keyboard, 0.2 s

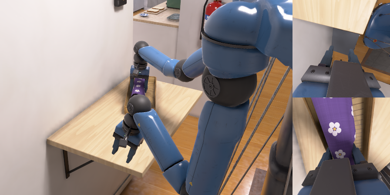R -15 764 1502, -4 100 1, 100 5 -5, 61. L -61 726 915, -25 96 12, 86 28 -42, 50. Base. Camera 828, 2 48 88, 100 -3 0

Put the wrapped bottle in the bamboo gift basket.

R> d9 f11 s1 l1 x9
